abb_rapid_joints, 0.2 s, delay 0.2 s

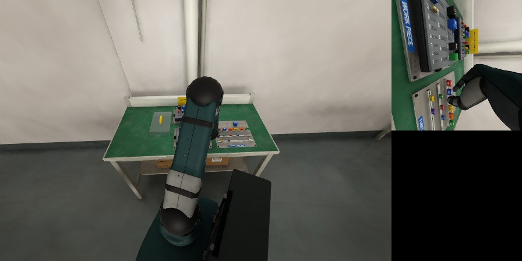R joints 86 36 122 -30 -55, 84 -558 912, -46 -44 -77, 71 -71 -1, 6, tips 15 32 124, 16 62 126, 6 44 74. Torso joints 666. Base. Head -68 46. Camera -29 99 1618, 26 -64 -72, -93 -38 0
MoveAbsJ [85.7,36.4,122.1,-29.9,-54.5], vmax, fine, tool0;
g_MoveTo 5.8;
Set_thumb [14.7,32.1,124.0];
Set_index [15.7,61.8,125.6];
Set_middle [6.2,44.0,73.9];
Set_torso [665.5];
Set_base [0.0,0.0,0.0];
Set_head [-67.8,46.1];

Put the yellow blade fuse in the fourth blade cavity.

Set_thumb [14.8,31.9,124.0];
Set_index [15.7,61.9,125.6];
Set_middle [5.8,43.9,73.0];
Set_base [93.1,-8.6,-11.1];
Set_head [-67.7,46.0];
